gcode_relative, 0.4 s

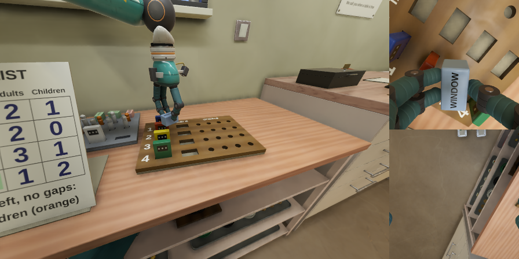R 318 -192 1294, 0 0 -100, 0 100 0, 126, tips 0 -75 146, 12 74 147, -12 74 147. L 373 384 897, 0 -1 -100, 2 -100 1, 22, tips 0 20 145, 12 -19 146, -12 -19 146. Base. Head 46 30. Camera 171 65 1059, 60 62 -51, 72 -70 0

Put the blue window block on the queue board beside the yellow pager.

T2 G91 G1 X22.8 Y-44.1 Z-41.0 A0.2 B-0.3 C-26.6 S7.6
